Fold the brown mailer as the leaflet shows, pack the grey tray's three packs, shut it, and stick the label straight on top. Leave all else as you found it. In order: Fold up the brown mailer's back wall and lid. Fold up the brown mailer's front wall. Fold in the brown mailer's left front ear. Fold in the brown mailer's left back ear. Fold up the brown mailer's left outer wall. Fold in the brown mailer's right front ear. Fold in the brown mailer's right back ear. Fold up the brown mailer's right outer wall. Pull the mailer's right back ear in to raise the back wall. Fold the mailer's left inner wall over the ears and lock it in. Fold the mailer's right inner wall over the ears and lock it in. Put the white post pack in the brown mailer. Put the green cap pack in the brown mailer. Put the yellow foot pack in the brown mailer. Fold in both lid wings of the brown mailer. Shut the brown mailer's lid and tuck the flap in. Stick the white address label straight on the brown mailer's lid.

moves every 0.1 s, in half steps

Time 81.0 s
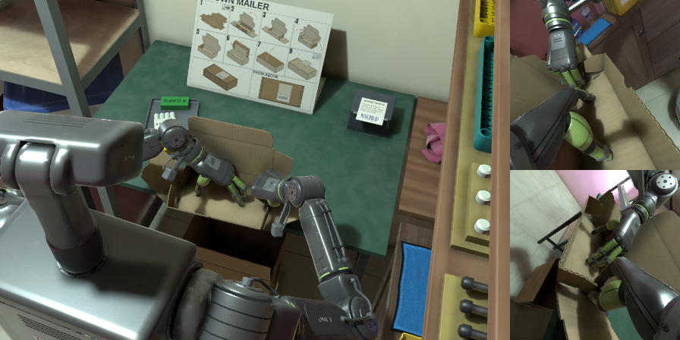C548 R513758453513592538414492550000t514540623i518551624m507553624r490543556l478541551e547728354 L480761458504600501402504519096t515512622i524394624m506394625r490460566l479461560e389719433

Ri502485493
hold
Lm499512503
hold
hold
Lt502495501
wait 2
Lt503496501
hold
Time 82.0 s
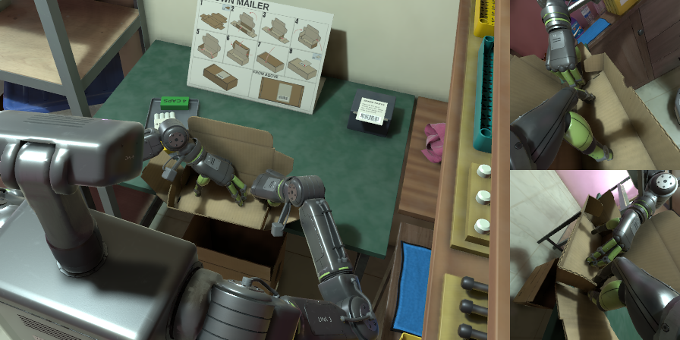C548 R513758453513592538414492550000t514540623i521551624m507553624r490543556l478541551e547728354 L480761458504600501402503520096t515511622i524394624m506393625r490460566l479461560e389719433

hold
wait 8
R504510502 L476502500496490508500
R504514502 L464464498496482508500t503496501
R504516502 L468428498498484506500t500501500
R500518496 L480406494500492502500t498504500m500495499
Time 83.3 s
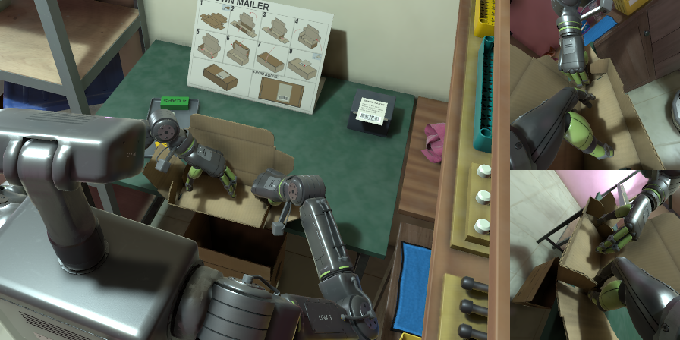C548 R514758454513591538414492550000t514540623i521551624m507553624r490543556l478541551e547728354 L474751458501600500401501511094t517509623i524394624m506405628r490460566l479461560e383717434

R500522494 L484406488t498504500m501490498
R502524494 L480414490500496500500m501490498e480462518
R502524494492500502500 L454450500500482500500
R502522496486500502500 L424484509500466498500m500497499
R502522496484500502500t505526487i499488494 L410500511500460496500
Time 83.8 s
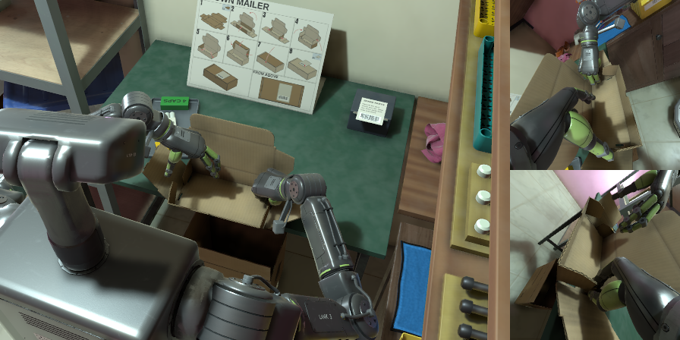C548 R514758454512593535414492550000t514540623i521551624m507553623r490543556l478541551e547727355 L461737458502600501400502492096t516512623i524394624m506394625r490460566l479461560e371711436

R502522496484500502500 L410500511500460496500
R502522496484500502500 L412500511500460496500
R502520498484500502500 L412500511500458496500
R502520498484500502500 L414500511500460496500
R504520496484500502500 L414502511502458496500
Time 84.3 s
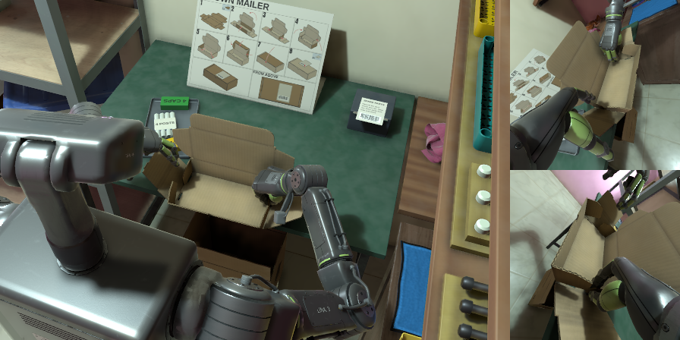C548 R513759454509596525414495551000t513540622i520551624m507553623r490543556l478541551e546726359 L437737461506600503411507455096t515512623i524394624m506393625r490460566l479461560e346707424

R504520496484500502500 L414506509506454490500
R504518498486500504500 L416512505512452484500
R504518496486500504500 L424526503516454482500
R504518496486498502500 L438542501518460482500
L486564490518470484500
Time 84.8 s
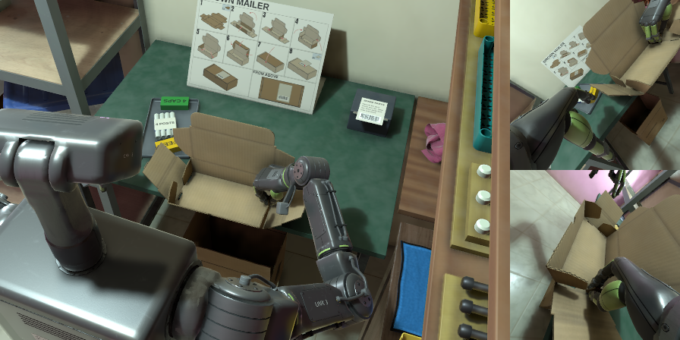C548 R513759454506598516414497551000t513540622i520551624m507553623r490543556l478541551e545724364 L417745463517596521438527426096t515512623i524394624m506393625r490460566l479461560e325697405

R504518496492500500500 L532574482516478486500
L554544480514478490500
Rt507525488m498488494 L554502480512474496500
L554484480508472498500
L556486482504472498500
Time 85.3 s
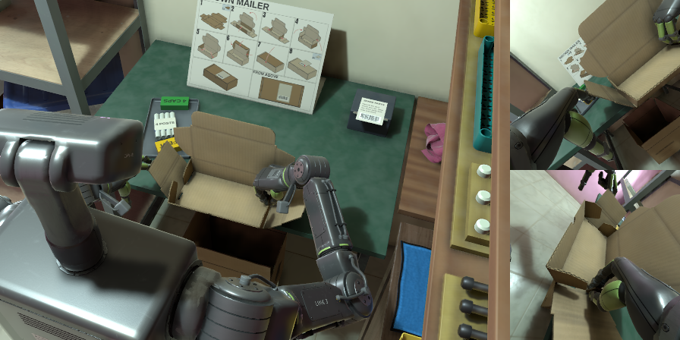C548 R513759454506599515414498551000t512540622i520551624m505553623r490543556l478541551e545724364 L430751458517592534460539417096t515512623i524394624m506393625r490460566l479461560e338724396

L556490484504474500500
L558490482504476500500
L558492482502476500500e600560497
L558492482500472500500e606552497
L556492484500468502500e616544493
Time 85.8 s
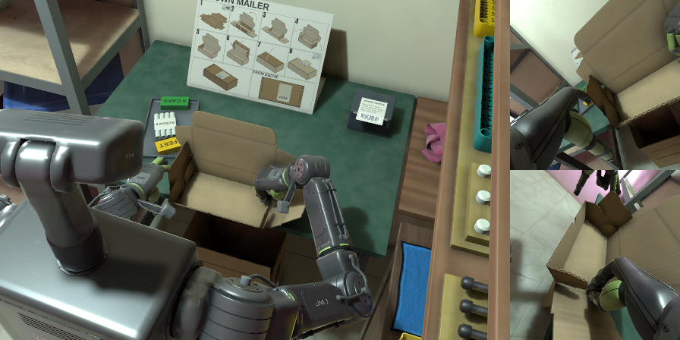C548 R514759454506599515414498551000t512540622i520551624m505553623r490543556l478541551e545724364 L445749453508592539483540410096t515512623i524394624m506393625r490460566l479461560e365743394

L554492486502468502500e614534491
L534496490502480500500
L512498496500492500500
hold
Li502501500
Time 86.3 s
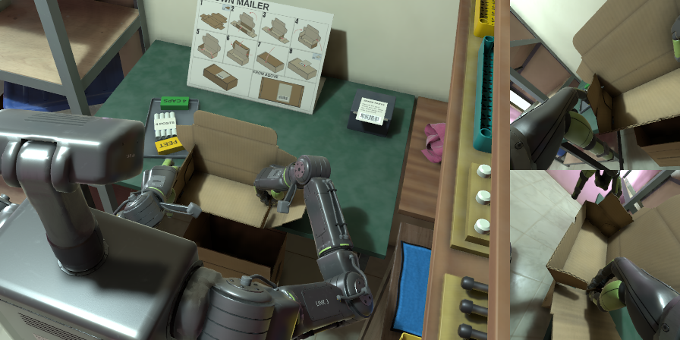C548 R514759454506599515414498551000t512540622i520551624m505553623r490543556l478541551e545724365 L451748452503591540495540409096t515512623i522394624m506393625r490460566l479461560e382748393

Lt500495501i502508502m500506500
L502500502500500502500t500489501i501516501m500512500
L504500504500498502500t500488501i501515501m500512500
L504500506502496500500t499487500i501512500m500512500
L504500506502496500500t499488500i501511500m500512500
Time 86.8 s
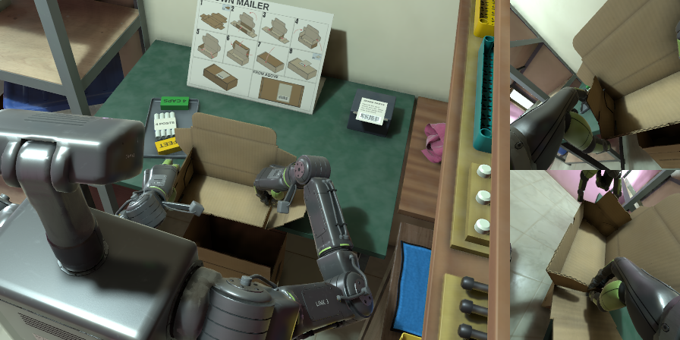C548 R514759454506599515414498551000t512540622i520551624m505553623r490543556l478541551e545724364 L451748453501591542498542409074t515497624i523409625m506409625r490460566l479461560e383748393

L504500506502496502500t500494500i501506500m500505500
Rt509526488 L506500506504496500500t500501500i501506500m500505500
L506500504504496500500t500495500i501503501
L506500506504494500500t501482499i501508500m500508499r500500498l500500498
L506500508506494500500t502470496i500513500m500512498r500500497
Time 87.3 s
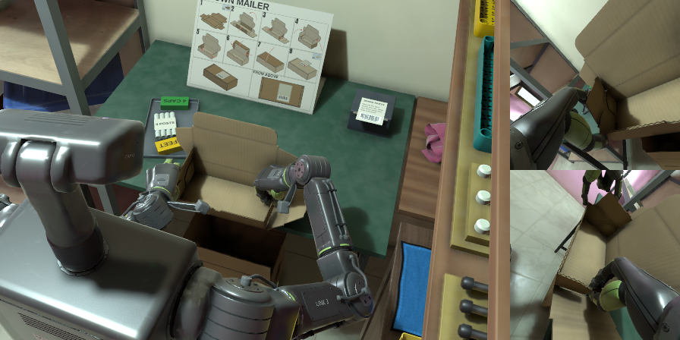C548 R514759454506599515414498551000t512540623i520551624m505553623r490543556l478541551e545724364 L452748455499589545503545411054t515486624i523415625m506419625r490460565l479461559e386748393

L506500506506494500500t502473496i500514499m500511498l501500497
L506500506506494502500t501483497i500514499m500510499r500500497
L506500506506496502500t500496499i501511499r500500497l501499497
L506500508506496500500t500503501i501507500m500502501
L508500508506494500500t500504501r500500497l500500498
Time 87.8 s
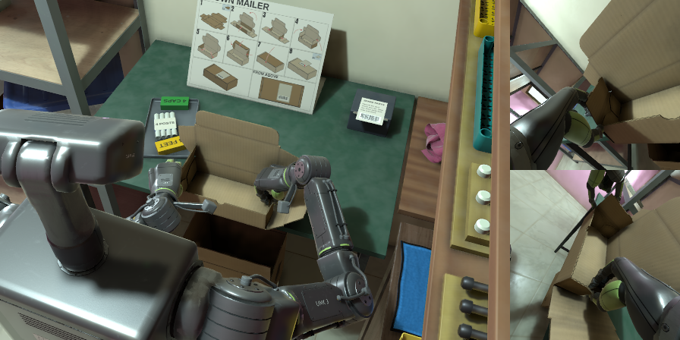C548 R514759454506599515414498551000t513540623i520552624m505552623r490543556l478541551e545724364 L453747457495586550508550414029t515471622i522424625m506430624r491460560l479460555e388749393

L508500508506494500500t501503501r500499498l500500498
L508502508506494502500t501504501i501504500m500499501
Lt501503501i501502500m500498501r499499500l500499500
L504500502502500500500t501503501r499500502l500500501
Ll500500502
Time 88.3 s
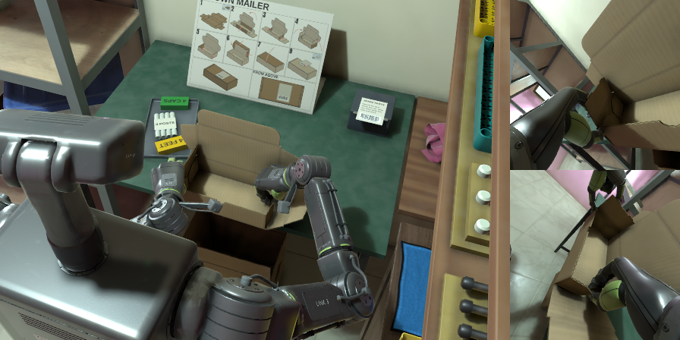C548 R514759454506599515414498551000t513540623i520552624m505552623r490543556l478541551e545724364 L453748458492585553511553416036t514477624i523425626m506428625r490459560l479460554e391749393

Lt501502500m500499500r500500503l500501503
L502500500502502500500i501501500r500500502l500500502
L506502498512514500500t501500500r500500501l501500500
L510504494524528502500t500499500i500499500r500500498l500500498
L510506492524540500500t500502500i500498500m500498500r500500498l500500498e418486513
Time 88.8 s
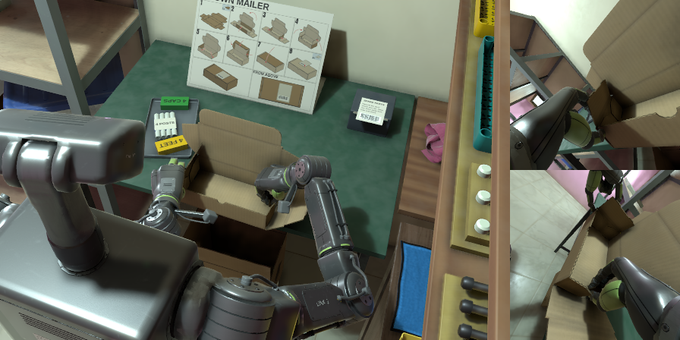C548 R514759454506599515414498551000t514540623i520552624m505551623r490543556l479541551e545724364 L455748458499578563500563422039t514478624i522422626m506427625r490459561l478460555e385748393

Rt506526488i500486494m501491496 L510506492514548498500t500504500i500496500m500495500e408476523
L508506496502552500500t501507500i502496499m500494500r500500502l500500502
Ri498485493 L508508500492552502500t501507500r500500503l500500502
R496518494496498500500i495484492m499493497 L510506502484550506500t501506500r500499503l500500503
L508506502480546508500t501504500i503501500r500500502
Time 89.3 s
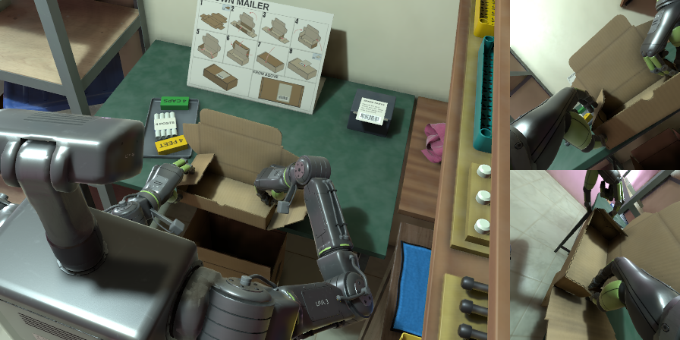C548 R514759454507599515414498551000t513540623i521552625m507551623r490543556l479541551e545724364 L458749458525580554465559428054t514487624i522416625m506421625r490459563l478460557e363739402

Ri500485493 L506504502486530506500t501501500i503502500r500500502l501500502
R498516494 L502502500494512502500t501496500i502502500m500501500r500501502l501501502
Lt500493500i500502500m500502500r500501500l501500500
Lr500500498l500500498
Rt507525489i502488495 L502500498500498502500r500500497
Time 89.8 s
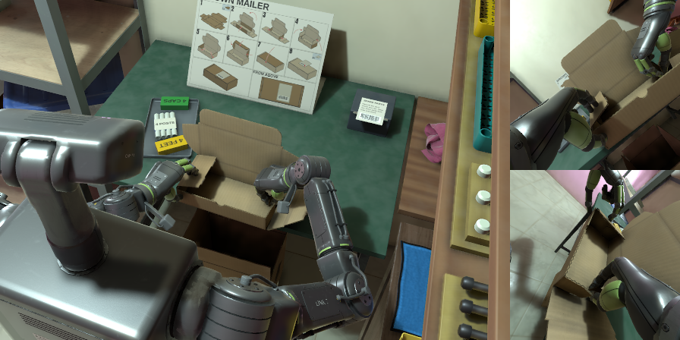C548 R514759454506599515414498551000t513540623i518552624m507551623r490543556l478541551e545724364 L458750458529583548457556429053t515485624i524416625m506421625r490460563l478460557e359735406

R500514496494500500500t506518493i503491496m499496498l500501500 L498498500500472508500l500500498e546524496
R500514496492500502500t506513496i503493498m499498500 L494496500500438516500r500499498l501500498
R500512498492498504500t504508498i501494498m500500501 L496496498498438522500t500497500i500504501m500502500
R500512498490500506500t503506498i500495498m500501500 L504502494498492526500
R500508500488500504500t502505499i500496498 L510508496496544528500i500504500e462468538
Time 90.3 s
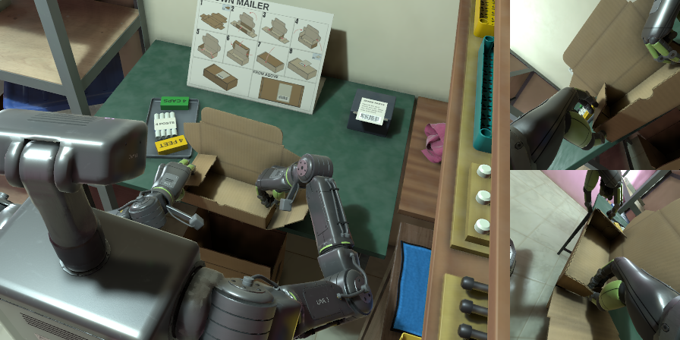C548 R514761453503599509414498551000t515539623i523551624m506553624r490543556l478542551e545723366 L458750458502585552466549420047t515481624i523416626m506424625r490459561l479460555e375742404

R496502502490500504500t502504499i500497499 L510512496494564526500t500498500i500504500m500501500e434448553
R496498502492500504500t500502500i500500501m500498500l500499501 L510514496486564526500e448442558
Ri500502501r500499501 L512514500466546530500t500498500i500503500m500502500e493452562
Rr500499502l501499502 L512514504448524534500t500498500i500502500m501503500e537462564
Ri501500500r500499502 L508516508436496533500m501503500e568472557
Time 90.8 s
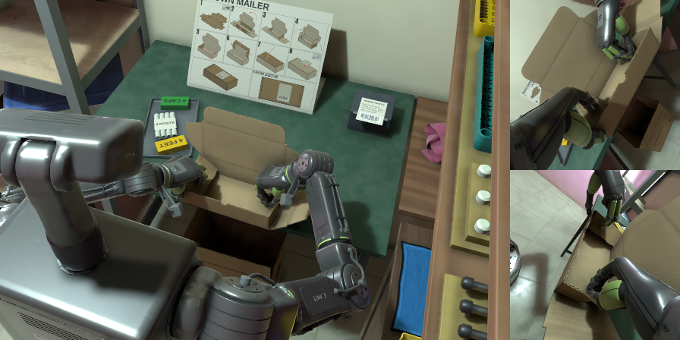C548 R514760454501600505414499551000t515539624i523551625m506553625r490543557l478541552e544722368 L461752457496597524427514433042t515479624i523421626m506423625r490459561l479460555e370729420

Rr500499502 L502516514434468527500t500498500i500502500e586482543
Rr500499502l500499501 L496508512454454516500t500498500m500504500e570494523
Rt499503499r500499502l500499501 L492502508482450508500i500502500
L488498504502454504500t500498500m499504500
Rr500499502l500500501 L484494502512458500500i500502500
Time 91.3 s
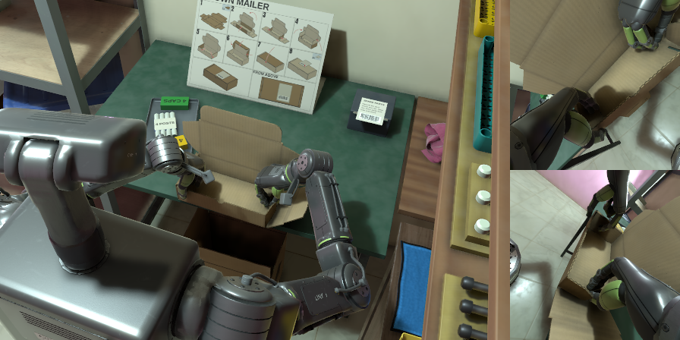C548 R513760454502600506414499551000t514537624i524550625m506553625r490542558l478540554e544722368 L460754458485599494460488409038t515477624i523423626m508425625r490459561l479460555e386728426

Rt501504499 L488494502510474500500t500498500m498505500
Li500502500
Rr500499502l501500501 Lt500503500i500503500m499501500r500501505l500501504
R500498500500500500500 L498498500500500500500m499501500
hold
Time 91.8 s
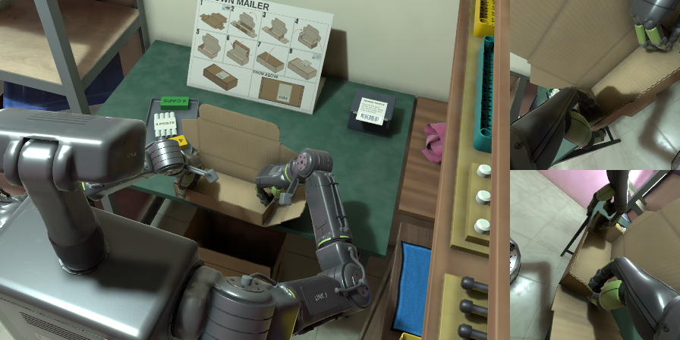C548 R513759454503600506414499550000t515537625i524550625m506553625r490542560l479540555e544722368 L460753458486599495467490406037t515478624i523427626m507427625r490460565l479461559e387729425

hold
R500502498 L498500498m499501500
hold
R500504498 Lt500502500i500499500m499500500
R498510502504500498500 L496498502498504502500m500499500
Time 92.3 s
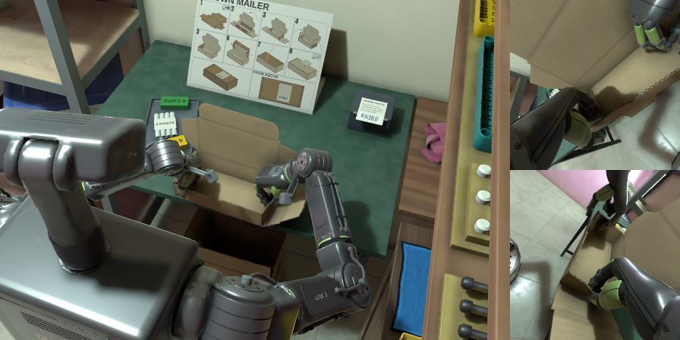C548 R513759454503600507414499550000t515537625i524550625m506553625r490542560l479540555e544722368 L460754458485599495466490406039t515480624i523426626m506427625r490460566l479461559e387729425

R496518506508500496500 L496498504496506502500
R494524506510500496500 L496498506496508502500
R496526506508502498500t500504499m500498499 L492498506498516502500
L484500508500542496500
R502522498498500500500t500504499 L478504510502568494500
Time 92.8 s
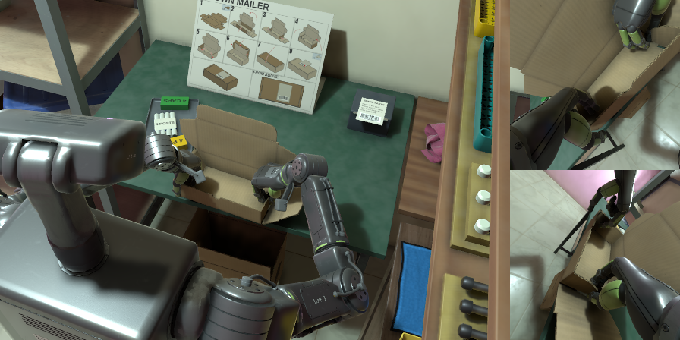C548 R512760456505599515414497550000t516538624i524550625m507553625r490542559l479540555e543724367 L457753460485599498444489418040t515481624i523426626m506426625r490460566l479461559e382727426

L478504510502578496500
L482504510502578500500
L486502514502578504500
L488502518502578506500
L492502520504580508500
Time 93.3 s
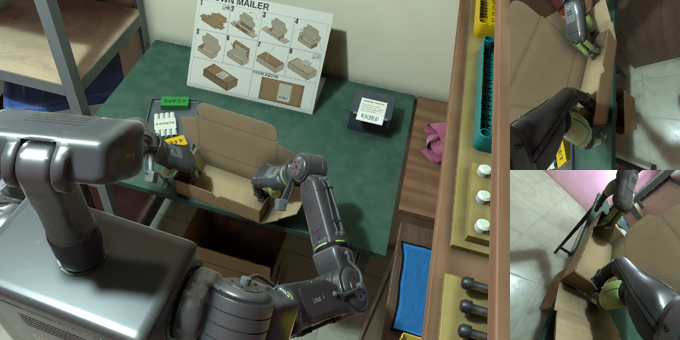C548 R512760457505599515414497550000t516539624i524550625m507553625r490542559l479540555e543724367 L453754464485598512403488477041t515481624i523426626m506425625r490460566l479461559e369719429

L494500522506578508500
L496500524506578508500m499501500
L496500520506568508500
L498500510504540504500
Li501500500
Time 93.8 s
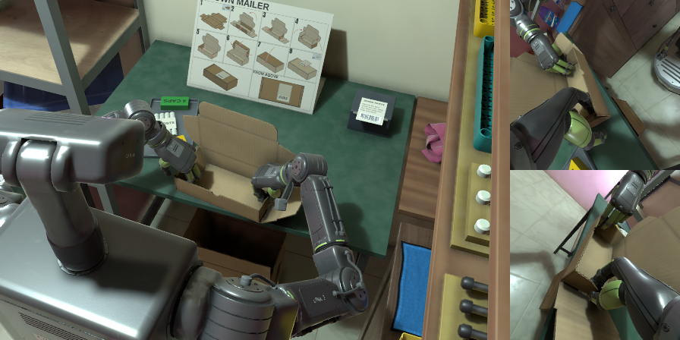C548 R512760457505599515414497550000t516539624i523550625m507553625r490542559l479540555e543724367 L453754469489596524406482530041t515481624i523425626m506425625r490460566l479461559e371713434

L498500500
Li501501500m500502500
L500500502t500495500m501501500
L508502510500504500500i500501500m501500500
L516502520500508500500
L520502522500508500500t500497500
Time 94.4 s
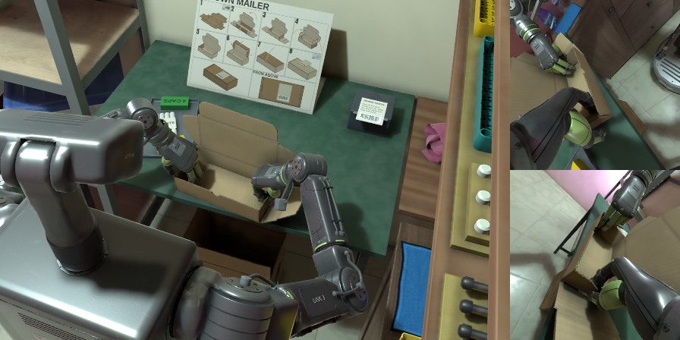C548 R512760457505599515414497550000t515539624i523550625m507553625r490542559l479540555e543724367 L454755471490597524407482533037t515476624i524424626m507424626r490460566l479461559e374713435

L518502520t500497500
L510506510500502500500t500497500
L504510502t500497500
L500512498t500497500
L500510500t500497500
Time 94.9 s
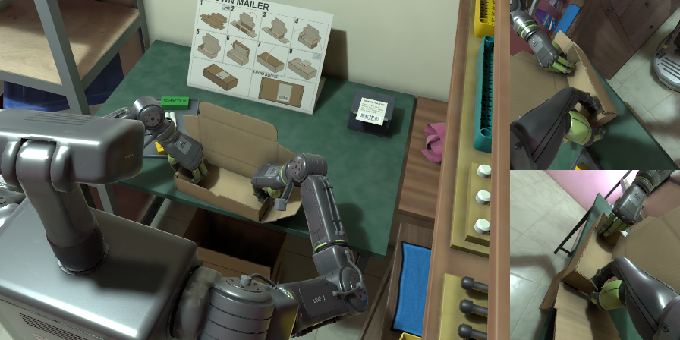C548 R512760457505599515414497550000t516539624i523550625m507553625r490542559l479540555e543724367 L457757474491597524408482535033t515472624i524424626m507425626r490460566l479461559e377713436

L498506500t500501500i500502500m500501500
Lt500496499i500505499m500504499r500500499
Lr500500498l500499499
L498500500500500496500t500495499m500504499r500500497l500499498
L496500500494504486500
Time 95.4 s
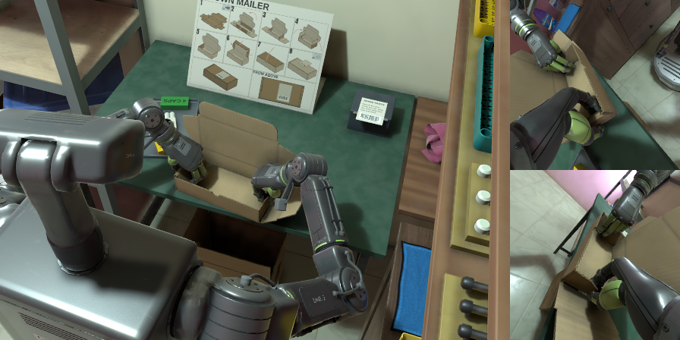C548 R512760457505599515414497550000t516539624i523550625m507553625r490542559l479540555e543724367 L456758474492597524408483535026t516468623i524427625m507427625r490460564l479461558e377713435

L496498502490506476500i500503500
L494498502488506472500t500497499i500504500m500503500
L494500502488504472500t500495499r500499499l500500499
L496500502488504472500t500494498i499505499m500504499
L496500502488506472500t501494499i499505499m500504499r500499498l500500498
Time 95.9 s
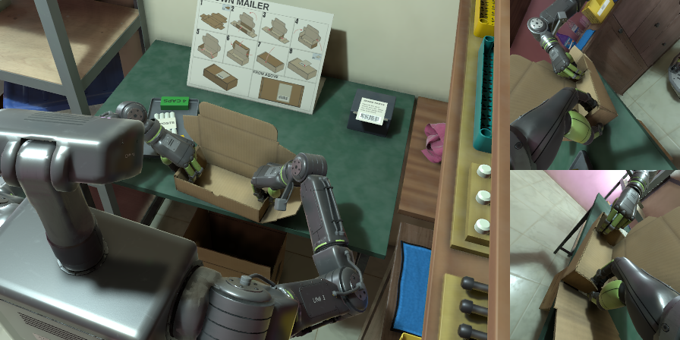C548 R512760457505599515414497550000t515539624i523550625m507553625r490542559l479540555e543724367 L456758474517598513409511540022t515466623i524429625m507430625r490459562l478460557e372718432

L496500502488506472500t501493498i499506499m499505499
L498502500488506472500t501492498
L500502500488506474500t501491498i500506499m500505499
L500502500492504482500t501490497m500505498r500500499l501499499
L504502498502500506500t501488497i500507499m500506498
